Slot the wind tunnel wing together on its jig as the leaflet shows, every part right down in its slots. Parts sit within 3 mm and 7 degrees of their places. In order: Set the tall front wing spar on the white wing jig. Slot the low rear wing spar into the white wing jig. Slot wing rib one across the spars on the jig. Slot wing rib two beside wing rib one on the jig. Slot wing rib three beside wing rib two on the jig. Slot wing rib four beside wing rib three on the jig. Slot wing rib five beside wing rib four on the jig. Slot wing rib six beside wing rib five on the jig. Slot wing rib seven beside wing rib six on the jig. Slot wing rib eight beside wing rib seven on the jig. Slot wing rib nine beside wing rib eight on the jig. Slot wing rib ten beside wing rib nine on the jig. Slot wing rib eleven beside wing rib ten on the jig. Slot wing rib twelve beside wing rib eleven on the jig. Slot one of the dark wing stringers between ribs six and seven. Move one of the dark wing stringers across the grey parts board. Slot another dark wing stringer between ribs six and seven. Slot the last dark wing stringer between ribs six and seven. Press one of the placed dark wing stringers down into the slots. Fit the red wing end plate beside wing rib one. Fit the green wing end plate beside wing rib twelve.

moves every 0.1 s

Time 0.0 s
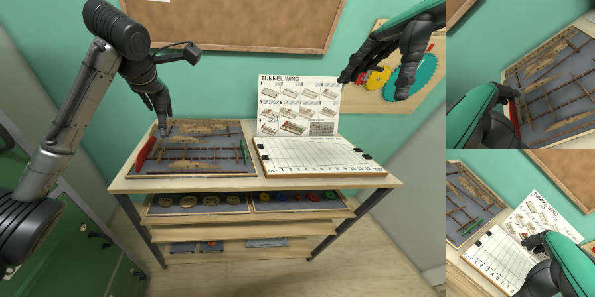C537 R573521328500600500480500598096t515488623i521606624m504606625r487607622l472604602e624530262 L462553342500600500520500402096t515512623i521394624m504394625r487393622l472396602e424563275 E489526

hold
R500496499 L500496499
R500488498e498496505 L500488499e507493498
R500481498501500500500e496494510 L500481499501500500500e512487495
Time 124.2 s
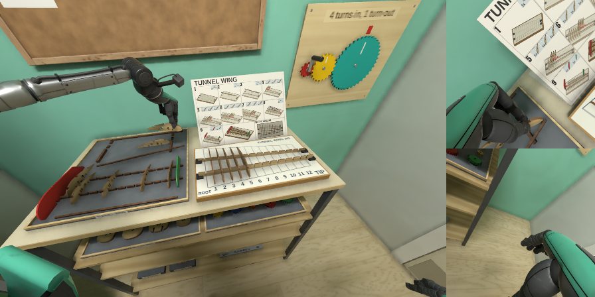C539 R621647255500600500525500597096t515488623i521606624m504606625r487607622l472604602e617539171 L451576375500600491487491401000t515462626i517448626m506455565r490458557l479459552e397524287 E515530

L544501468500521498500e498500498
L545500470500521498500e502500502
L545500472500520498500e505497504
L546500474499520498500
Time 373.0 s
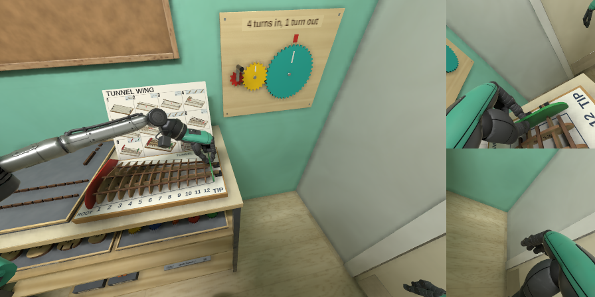C539 R621649256500600500525500597096t515488623i521606624m504606625r487607622l472604602e618541172 L483596348516599500405515472000t515460624i516445625m507455565r490458557l478459552e393548286 E515530

L500505498
L500499500
L501497499
L501497500
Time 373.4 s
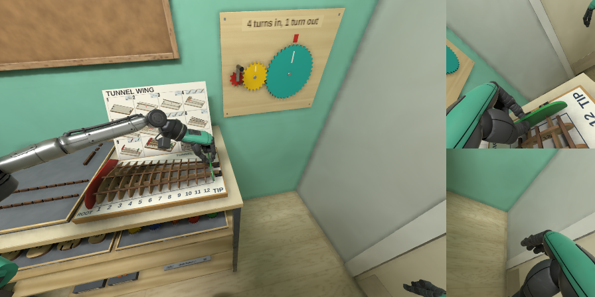C539 R621649256500600500525500597096t515488623i521606624m504606625r487607622l472604602e618541172 L483596348516599501405516472000t516460624i516445625m507455565r490458557l478459552e393548285 E515530

hold
hold
hold
L500499500499500500500
L500497501496500500500
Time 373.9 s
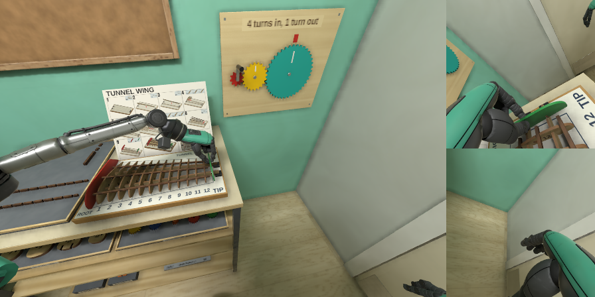C539 R621649256500600500525500597096t515488623i521606624m504606625r487607622l472604602e618541172 L483596348516599500405516472000t516460624i516445625m507455565r490458557l478459552e393548285 E515530

L499495503492500499500
L499495505490500498500
L499496504491500498500
L499498502495500499500
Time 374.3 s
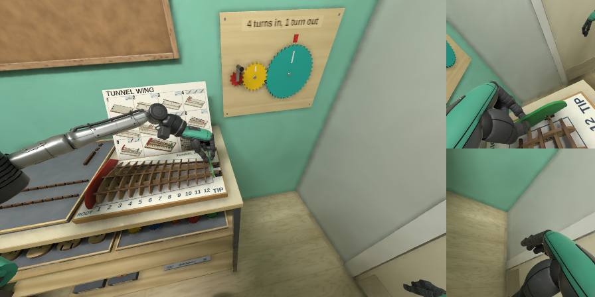C539 R621649256500600500525500597096t515488623i521606624m504606625r487607622l472604602e618541172 L483595349519598489406514470000t516460624i516445625m507455565r490458557l478459552e395548288 E515530

hold
L500501499502500501500
L500502498505500501500
L500503497507500501500t500494498
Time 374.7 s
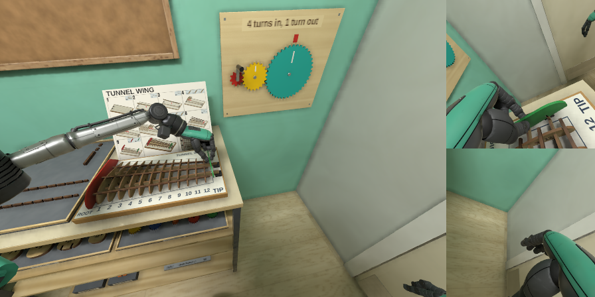C539 R621649256500600500525500597096t515488623i521606624m504606625r487607622l472604602e618541172 L483595349518598489405514471000t516460624i516445625m507455565r490458557l478459552e395548288 E515530

L500503497507500501500
L501503497507500501500
L501503497506500501500
L500504498
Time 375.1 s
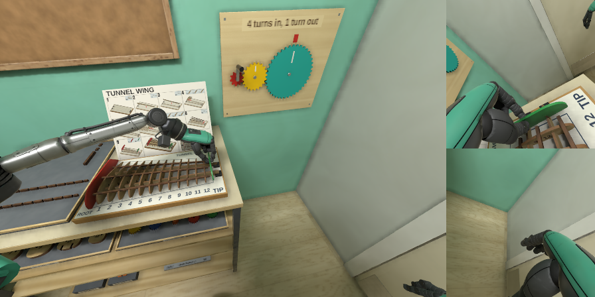C539 R621649256500600500525500597096t515488623i521606624m504606625r487607622l472604602e618541172 L483596348516599500405515472000t515460624i516445625m507455565r490458557l478459552e393548286 E515530

L500504499
L500505499500500500500
L500505499
hold
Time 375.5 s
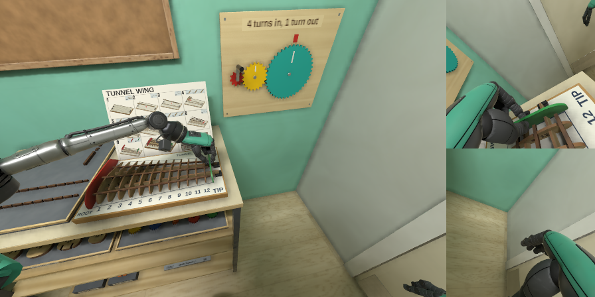C539 R621649256500600500525500597096t515488623i521606624m504606625r487607622l472604602e618541172 L483598348516599501405516472000t515460624i516445625m507455565r490458557l478459552e393549285 E515530

hold
hold
L501500500501500502500
L501501500501500504500
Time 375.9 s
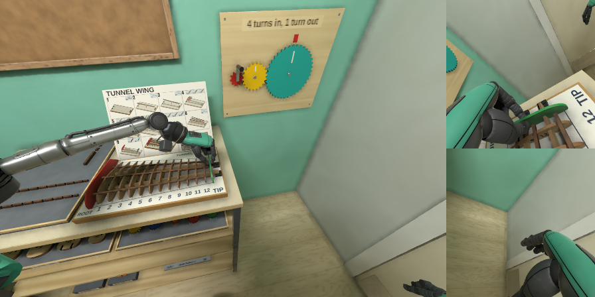C539 R621649256500600500525500597096t515488623i521606624m504606625r487607622l472604602e618541172 L483599348514599501405514472000t515460624i516445625m507455565r490458557l478459552e393549285 E515530

L502501499500500505500
L502501499500500505500
L501501500500500504500
hold
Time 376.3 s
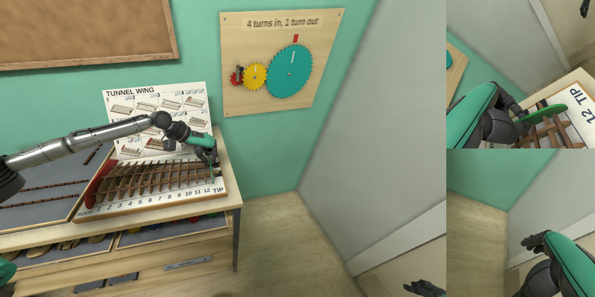C539 R621649256500600500525500597096t515488623i521606624m504606625r487607622l472604602e618541172 L484599348508600501404508472000t515460624i516445625m507455565r490458557l478459552e394548287 E515530

hold
Lt501494498
Lt500497499i500503499
Lt500501500i500499500
hold
Lt500502500i500498500
Lt500502500i500498500
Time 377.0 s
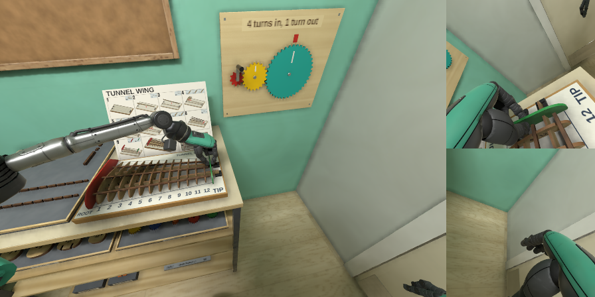C539 R621649256500600500525500597096t515488623i521606624m504606625r487607622l472604602e618541172 L484599348508600501404508472000t515462624i516443625m507455565r490458557l478459552e394548287 E515530

Lt500504500i499496500
Lt500505500m500500502r500501501l500500501
Li499498500m500501505r500502503
Lm500500504r500503504l500501505
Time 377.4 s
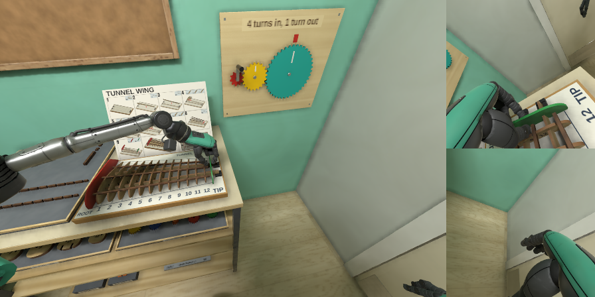C539 R621649256500600500525500597096t515488623i521606624m504606625r487607622l472604602e618541172 L484599348508600501404508472004t515466624i516440625m507456568r490459559l478459553e394548287 E515530

Lm499501506r500501506
Lm499500505
L501500499m500501504r500499503
Lm500500502r500500502l501500501
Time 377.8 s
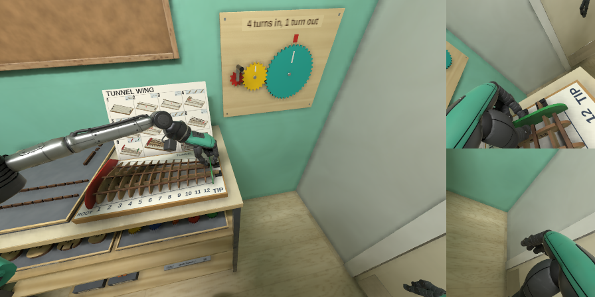C539 R621649256500600500525500597096t515488623i521606624m504606625r487607622l472604602e618541172 L484599348508600501404508472004t515467624i516440625m506456573r490460564l478460557e394548287 E515530

Ll501500501
L500493500l500500501
L500482500l500500501
L501468498
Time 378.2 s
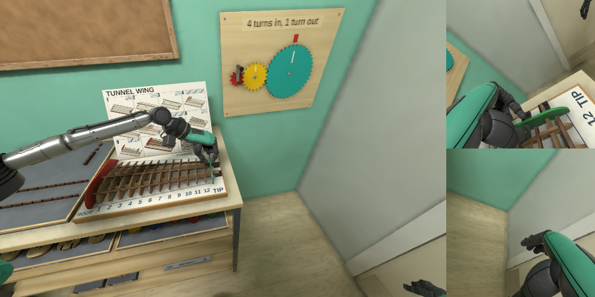C539 R621649256500600500525500597096t515488623i521606624m504606625r487607622l472604602e618541172 L484595347508600501404508472004t515467624i516440625m506457573r490460565l478460558e394547287 E515530

L501457494r500500501
L502451486m500500501l500501501e496484497
L504451477e495483495
L505455471
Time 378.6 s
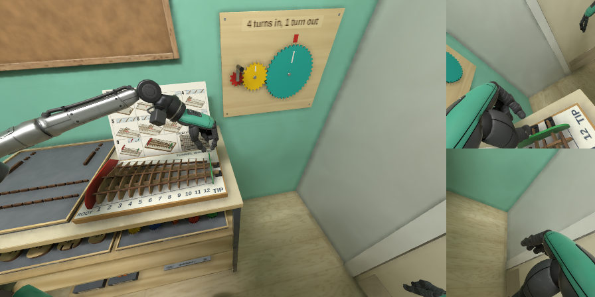C539 R621649256500600500525500597096t515488623i521606624m504606625r487607622l472604602e618542172 L485575341508600502404508472004t515467624i516440625m506457574r490460566l478461559e393542286 E515530

L505458470
L504466474
L503475480
L502485488
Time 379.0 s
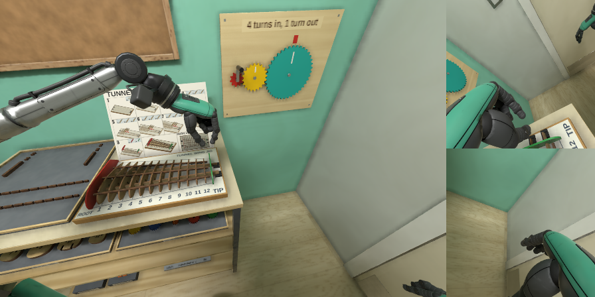C539 R621649256500600500525500597096t515488623i521606624m504606625r487607622l472604602e618542172 L487563331508600502404508472004t515467624i516440625m506457574r490460566l478461560e391539284 E515530

L501493495
hold
hold
hold
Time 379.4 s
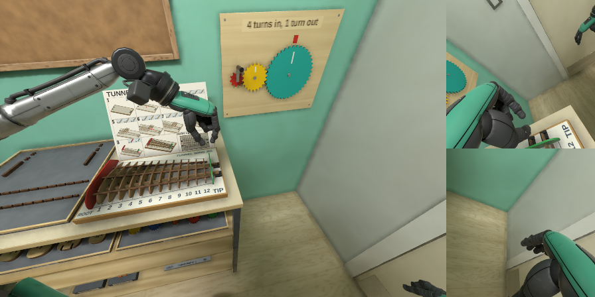C539 R621649256500600500525500597096t515488623i521606624m504606625r487607622l472604602e618542172 L487562330508600501404508472004t515467624i516440625m506457574r490460566l478461560e391538284 E515530

hold
hold
hold
hold
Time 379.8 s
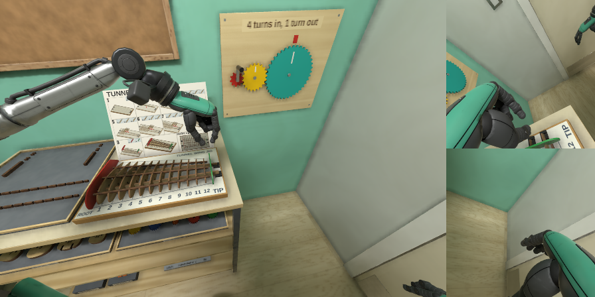C539 R621649256500600500525500597096t515488623i521606624m504606625r487607622l472604602e618542172 L487562330508600501404508472004t515467624i516440625m506457574r490460566l478461560e391538284 E515530

L500500500
done
